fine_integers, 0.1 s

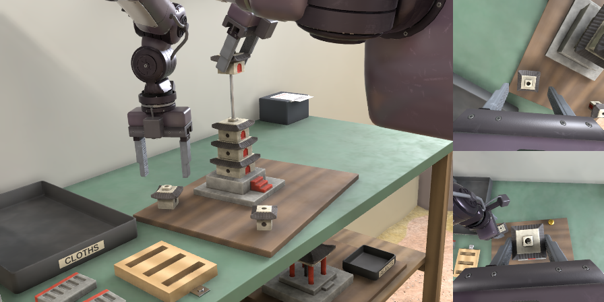R 523 -7 1100, 48 14 -87, 28 -96 0, 58. L 561 145 909, 0 -1 -100, -80 -60 1, 74. Base. Camera -252 654 1249, 74 -60 -31, -64 -76 -5
52288,-712,110042,-29389,-4144,-7896,5777,56131,14485,90885,28052,-13977,39,7447,0,0,0

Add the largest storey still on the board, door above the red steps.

52296,-708,108687,-29394,-4145,-7896,5193,56133,14479,90883,28045,-13993,60,7447,0,5,-1
